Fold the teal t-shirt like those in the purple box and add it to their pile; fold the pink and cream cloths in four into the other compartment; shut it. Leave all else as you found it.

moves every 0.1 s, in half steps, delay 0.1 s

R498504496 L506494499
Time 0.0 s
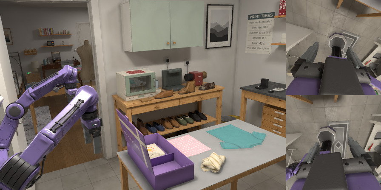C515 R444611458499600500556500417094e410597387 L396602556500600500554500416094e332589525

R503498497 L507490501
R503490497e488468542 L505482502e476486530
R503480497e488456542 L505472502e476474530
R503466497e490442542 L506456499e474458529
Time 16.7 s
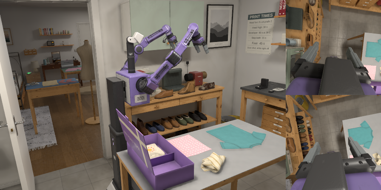C515 R630543717545586522544500410094e558544652 L590540817546587518536500407094e493535787

B556501504
B561501502
B566501501
B569501500
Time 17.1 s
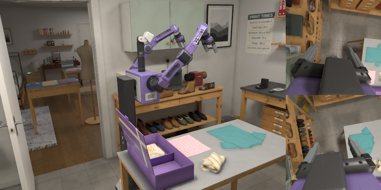C515 R654543729545587522544500410094e581544663 L613540829546587518536500407094e515535798

B571501499
B570501498
B569501498
B566501498
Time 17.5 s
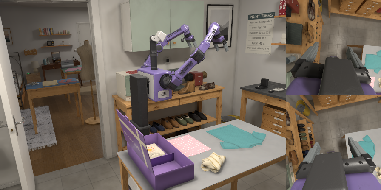C515 R678543741545587522544500410094e608544676 L637541841546587518536500407094e542535811

B562501497
B555500497
B548500497
B540500498
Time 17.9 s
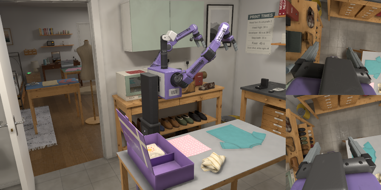C515 R700544750545587522544500410094e629544686 L660541850546587518536500407094e564535821

B532500499
B522500499
B512500500
B504500499
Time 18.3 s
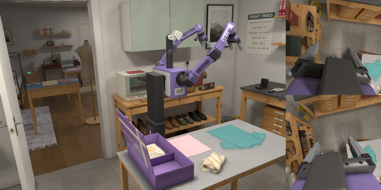C515 R709544755545587522544500410094e638544691 L669541855546587518536500407094e573535826

B501500494
B503500487
B506500479
B508500472
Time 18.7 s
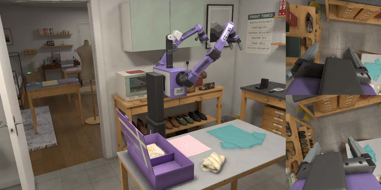C515 R708542749546586520541500409094e637544688 L672540851547587516533500405094e577535825

L511504500 B510500466
R503502497 B512500459
B514500453
B515500447
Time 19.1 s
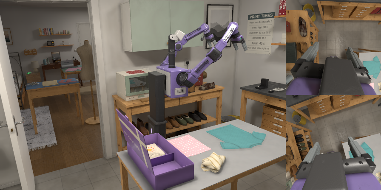C515 R713543730548587514528500404094e634544680 L690540835548587510520500402094e590535823

B516500442
B518499436
L504502498 B520499431
R503500497 B521499427
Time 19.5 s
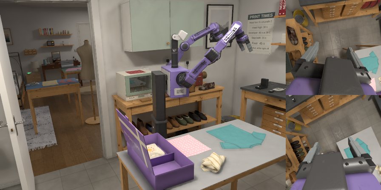C515 R713543706550587506512500401094e627544668 L708541814549587502504500400094e609535817

B522499424
R498500496 L498498496 B523499420
B524498416
B525498413
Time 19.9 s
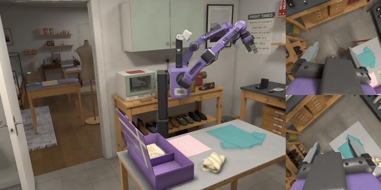C515 R708543673550587495490500401094e615544655 L727541779549587491481500402094e632536805

B525498412
B525498412
B525498410
R496498500 B526498411
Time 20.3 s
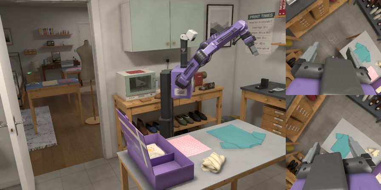C515 R693543638547587483465500406094e599544645 L739541735544587479457500410094e652536785

B526498411
B525498412
B524498414
B524498417
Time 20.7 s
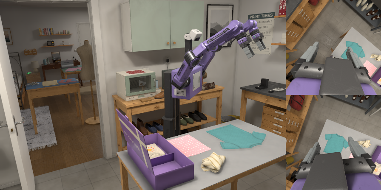C515 R666543605540587470440500420094e580544639 L738541686537587467433500426094e668536761

B524498420
B523498423
B521498427
B519498432
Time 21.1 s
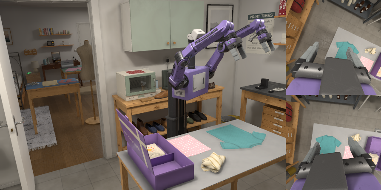C515 R640543585532587462424500435094e563544637 L727541648528587460418500442094e676536736

R501498502 B518498438
B517498443
L500500504 B516499448
B514499454
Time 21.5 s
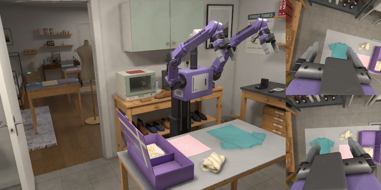C515 R620543575526587458415500448094e550544639 L716541625522587456411500455094e678536717

L503500503 B512499460
B510499466
B508499473
R502498504 B506499480
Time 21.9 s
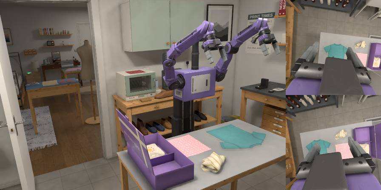C515 R605543570522587455410500457094e543544641 L705541609517587454406500465094e678535705

L502500504 B504499486
R505500502 L504500505 B502499493
hold
hold
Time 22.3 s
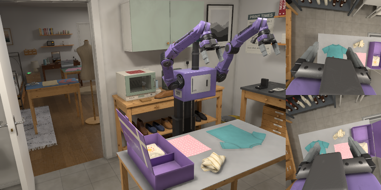C515 R603543569521587455409500459094e541544641 L704541606516587454406500467094e678535703

hold
hold
hold
R500500500
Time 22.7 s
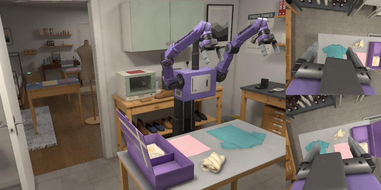C515 R603543569521587454409500459094e541544641 L704541607516587453406500467094e678535703

hold
hold
B500500500
R497498497498500501500
R493492490492500501500
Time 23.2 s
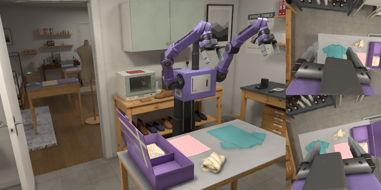C515 R603543570521587454409500459094e541544641 L704541607516587453406500467094e678535703

R486486482485500505500
R480476474475498507500
R472464466465498511500
R465450461456498515500e475492518
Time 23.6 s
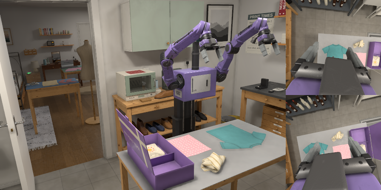C515 R600541567519583447409494459094e539544642 L704541606516587453406500467094e678535703

R460436454447496519500e471490524
R455420452439494520500e466488526
R453406453430492525500e459492527
R452390460423490530500e454494529
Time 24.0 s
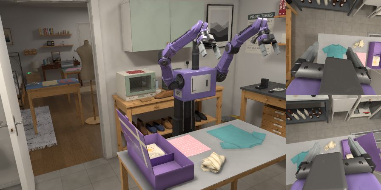C515 R594531559512566426412473461094e534542646 L704541607516587453406500467094e678535703

R454376470419488534500e450496531
R464370483414484538500e448500530
R486378489412478543500e446510522
R518406492414468547500
